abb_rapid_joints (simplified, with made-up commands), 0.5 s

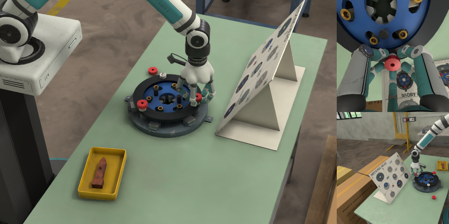R joints -14 39 99 1 42 -8, 595 137 890, 0 1 -100, 93 36 0, 39, tips 0 -28 146, 26 -8 146, 16 22 147, -16 22 147, -26 -9 147. Torso joints 698. Base. Camera 963 -1196 2108, -24 69 -68, 95 31 -2
MoveAbsJ [-14.1,38.7,99.3,0.7,42.0,-7.7], v10, fine, tool0;
g_MoveTo 39.1;
Set_thumb [0.0,-27.6,146.3];
Set_index [26.4,-8.5,146.3];
Set_middle [16.3,22.1,146.8];
Set_ring [-16.1,22.4,146.7];
Set_little [-26.3,-8.8,146.6];
Set_torso [698.4];
Set_base [0.0,0.0,0.0];

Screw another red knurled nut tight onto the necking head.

MoveAbsJ [-14.1,38.7,99.3,0.5,42.0,-67.2], v10, fine, tool0;
g_MoveTo 38.9;
Set_thumb [0.0,-27.7,146.3];
Set_index [26.6,-8.4,146.2];
Set_middle [15.7,21.5,146.4];
Set_ring [-16.1,22.2,146.7];
Set_little [-26.3,-8.9,146.7];
Set_base [-0.1,0.1,0.0];
